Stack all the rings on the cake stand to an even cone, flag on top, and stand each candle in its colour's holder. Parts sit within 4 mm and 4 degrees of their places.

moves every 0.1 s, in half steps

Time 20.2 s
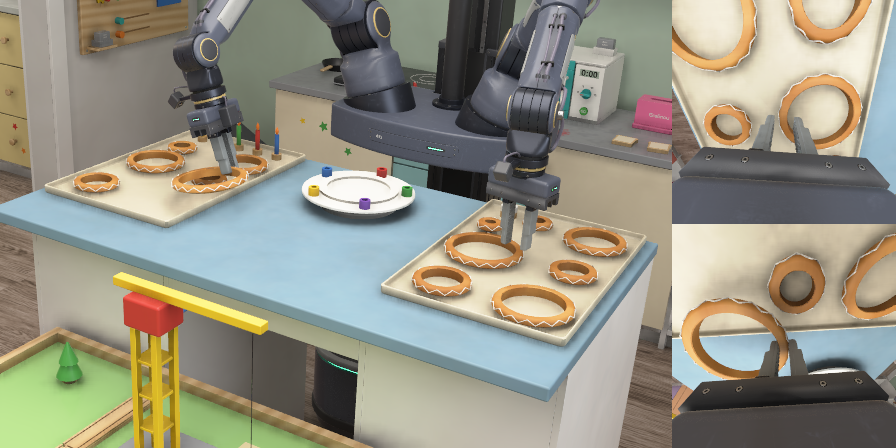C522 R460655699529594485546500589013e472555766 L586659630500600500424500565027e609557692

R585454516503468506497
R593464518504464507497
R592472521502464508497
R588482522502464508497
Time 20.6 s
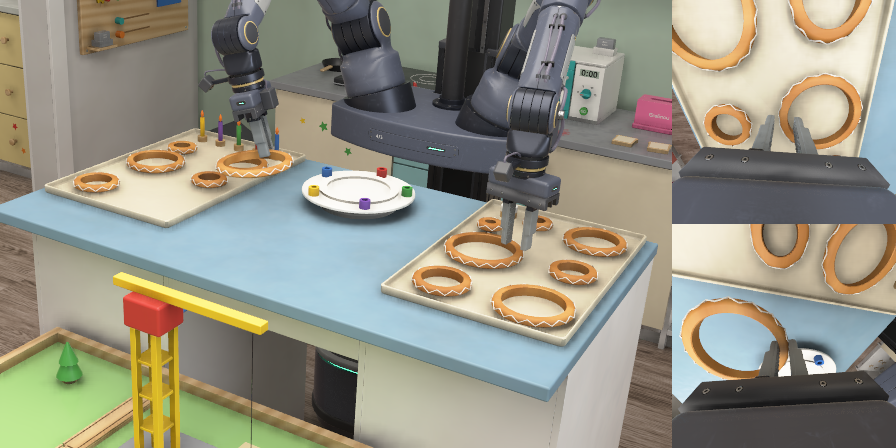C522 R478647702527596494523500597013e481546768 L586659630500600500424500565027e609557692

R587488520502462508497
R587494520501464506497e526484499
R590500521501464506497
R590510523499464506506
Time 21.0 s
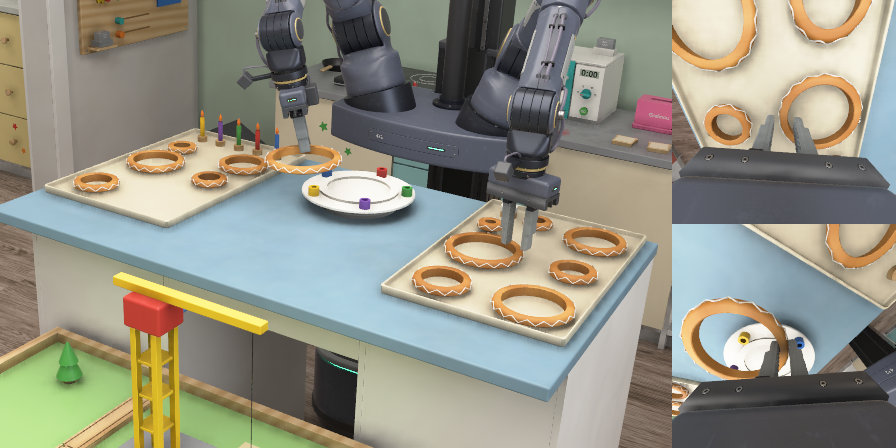C522 R497646706523597501497500600013e488542769 L586659630500600500424500565027e609557692

R594520524499466506500
R582528521499472506500
R564532516499478504500
R541530510498488502500
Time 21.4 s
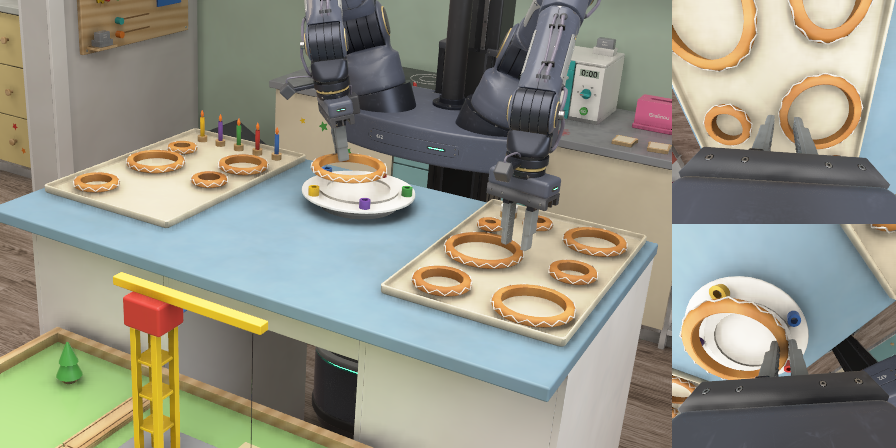C522 R514652710517598505475499597013e495541765 L586659630500600500424500565027e609557692

R520524506
R507516505
R500506502
hold
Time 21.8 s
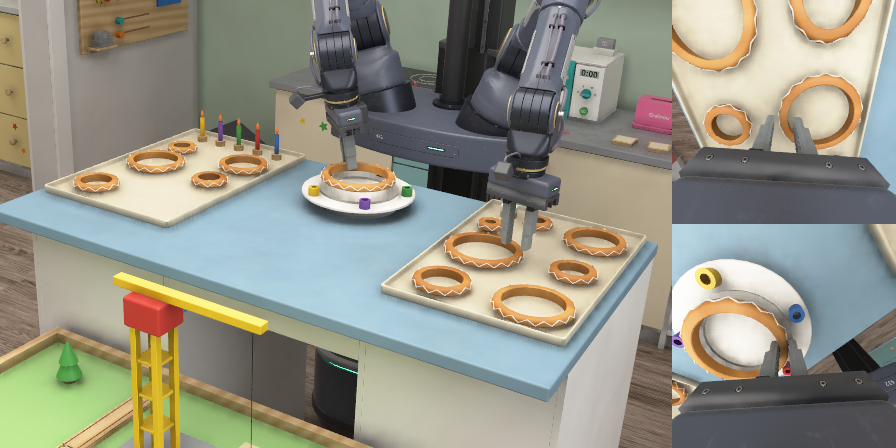C522 R517655711517598505474500596013e496542762 L586659630500600500424500565027e609557692

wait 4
R498500502
hold
hold
hold
R501506504 L498512502
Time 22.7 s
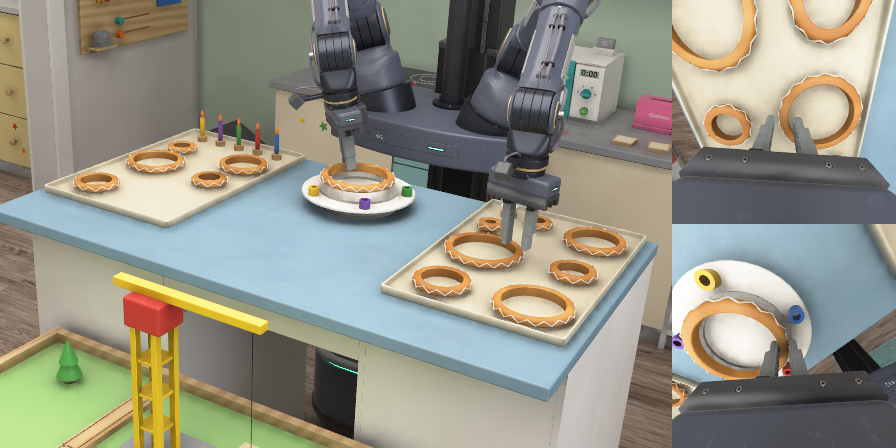C522 R517656711517598505474500597013e496542762 L586659630500600500424500565027e609557692

R503512506500500498500 L498528500
R503514504 L500532500
R502512502 L500526502
R500508502 L500516502
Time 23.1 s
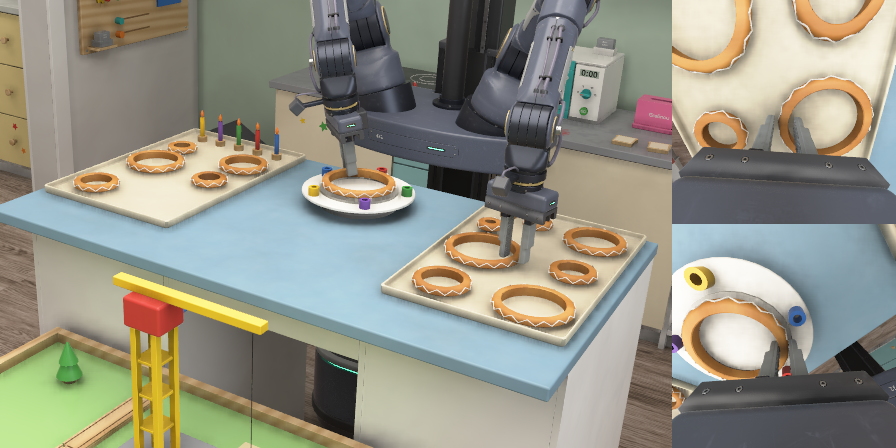C522 R517659711518598505474500597013e496543761 L586665629500600500424500565027e608560690

R499506504 L501510504
L500504502
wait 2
R500498502500500500511 L498498502500500500484
hold
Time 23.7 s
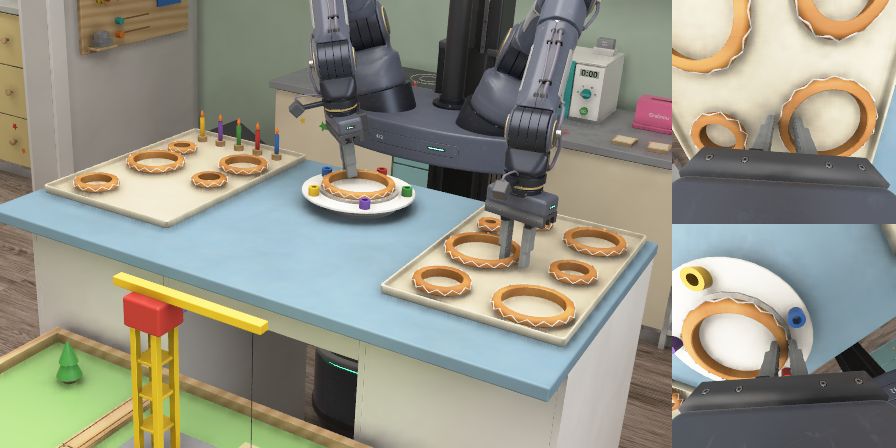C522 R517660711518598505474500596013e496544760 L586667629500600500424500565027e608561689

hold
hold
hold
hold
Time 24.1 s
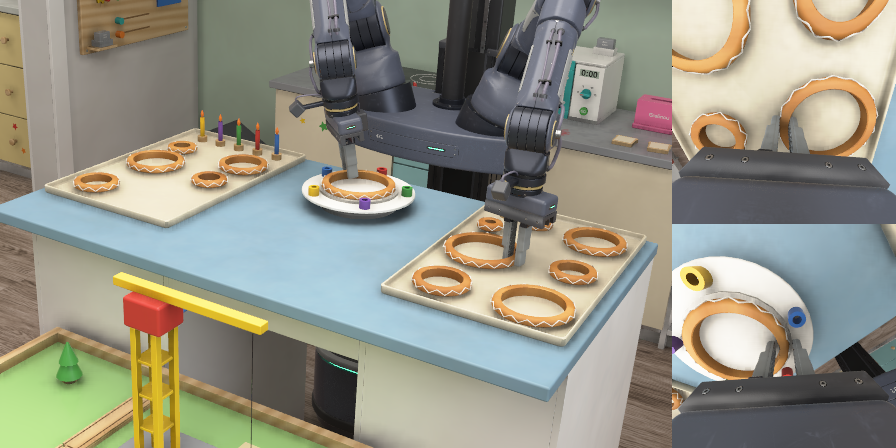C522 R517659711518598505474500596024e496544760 L586667629500600500424500565012e608561689

R498496502 L501494504
R498480502 L501480504
R496462503 L497462505
R481450506500494502500 L487450515
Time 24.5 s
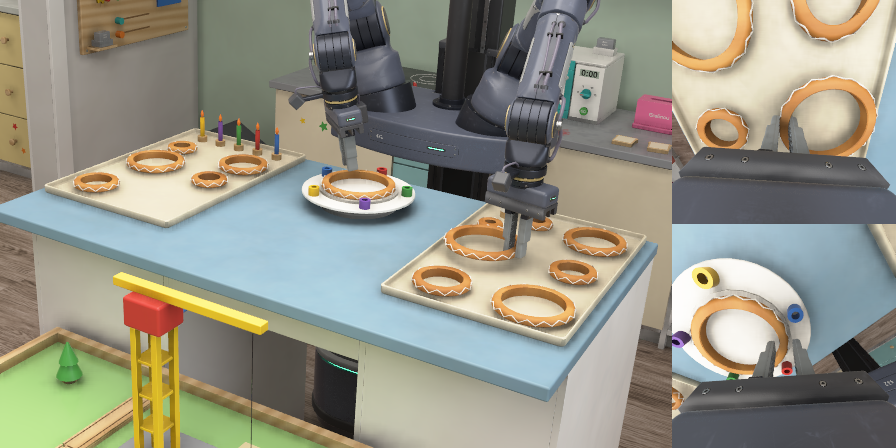C522 R517654711518598505473500596024e496542763 L585662630500600500424500565012e608559690

R458450512500488502500 L473446530
R428456518498480502500 L455448552500502500500
R407464524497474505500 L440452567
R399476526497470505500 L435460574500504500500
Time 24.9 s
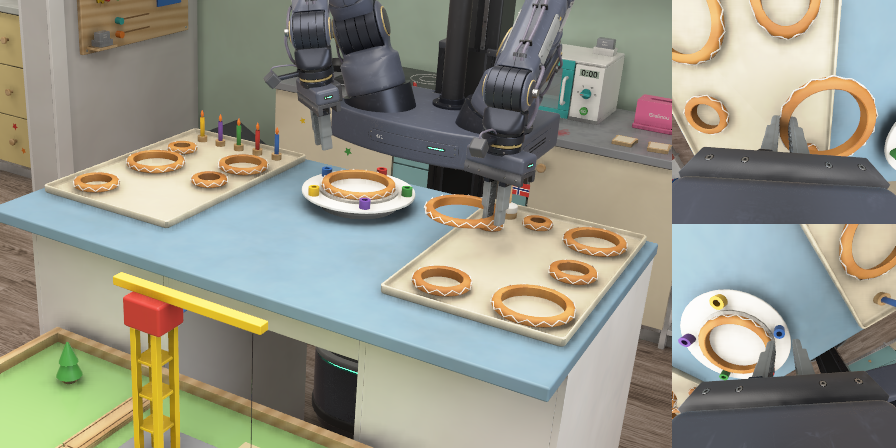C522 R501646715514599506458500591024e491538771 L575652641500600500425500566012e606550698

R397482526497468505503 L433464574
R395490527497466507500 L431470575500504500500
R395494527497464507500 L429472577500504500500
R397500524495464507500 L429478577500504500500
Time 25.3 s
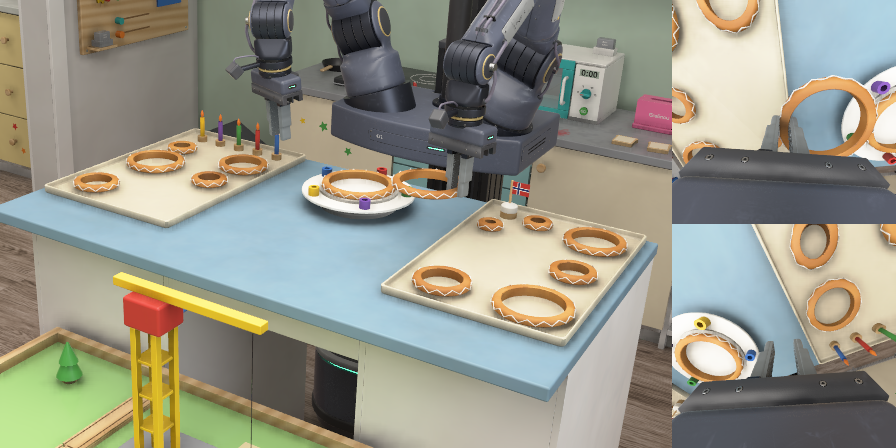C522 R479644720509599507437500578027e484539778 L561646656500600499427501568012e602542706

R399504524495464505500 L429482575500504500500
R395508525495464505500 L425490576502504500500
R397512524495464505500 L425498574502504500500
R398518522495464505500 L427508573
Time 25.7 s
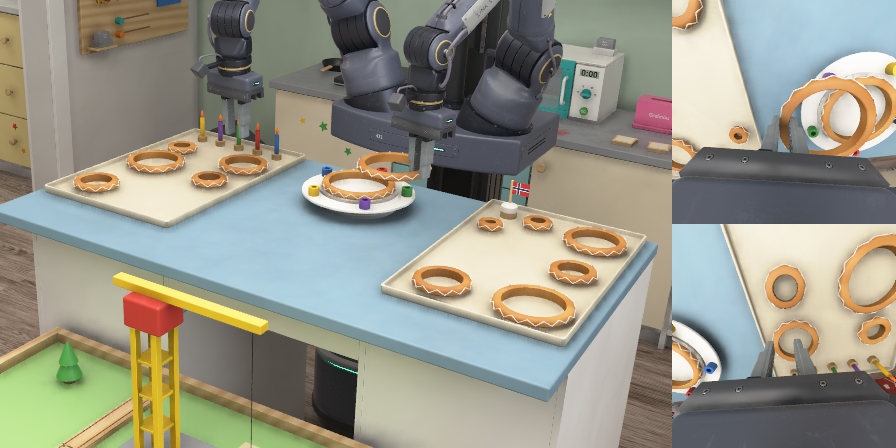C522 R457646725504600505419500559027e476541782 L545644672501600500429501570012e595539711

R400522522495466505500 L428516571500504502500
R401528524494468503500 L439524561
R403530523494470503500e452538514 L452528548
R418534518494476503500 L469526530
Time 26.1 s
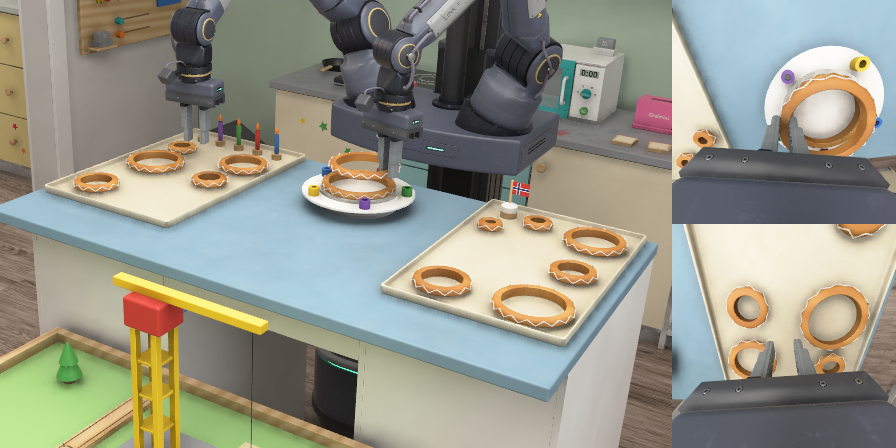C522 R436653729501600502408501539027e467548785 L533650683500600500430500571012e586540713

R436532515496484503500 L483522518
R461528510498492502500 L495514507
R481522506 L500508502
R493514504
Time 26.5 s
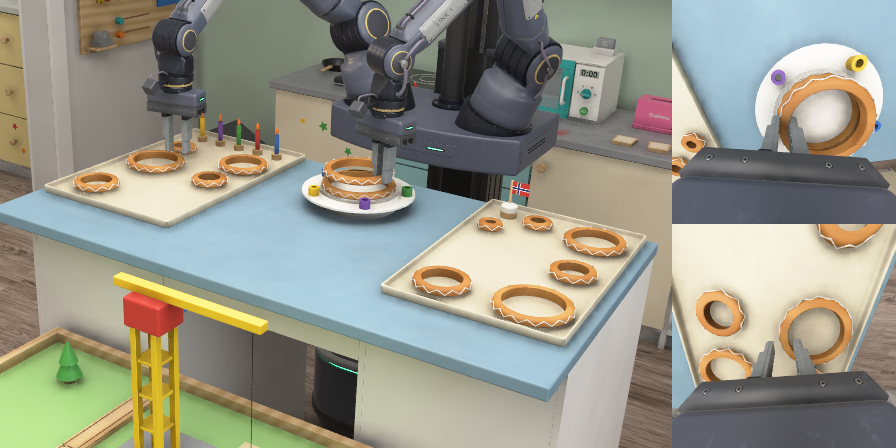C522 R428659731501600501406500534027e462553785 L531653685500600500430500571012e583542713

R498506500
hold
hold
R502498502 L502498502
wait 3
R504498501
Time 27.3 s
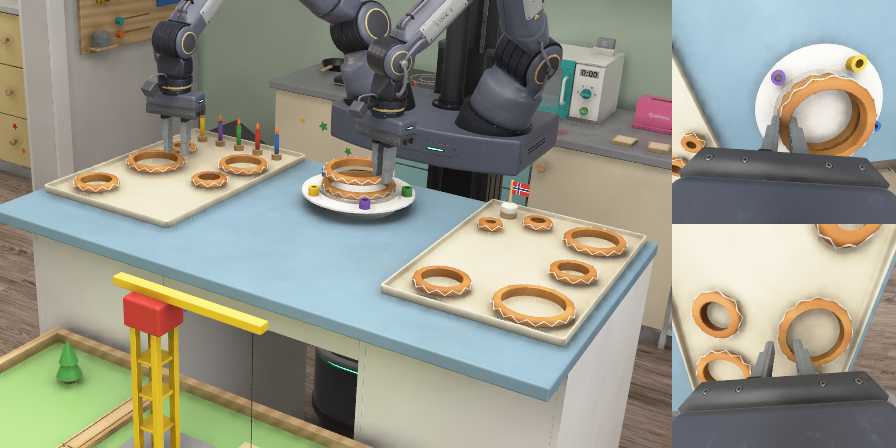C522 R428659731500600501406500535027e461554784 L531653685500600500430500571012e583542712

R506498499 L504498499
R504498499
hold
hold
hold
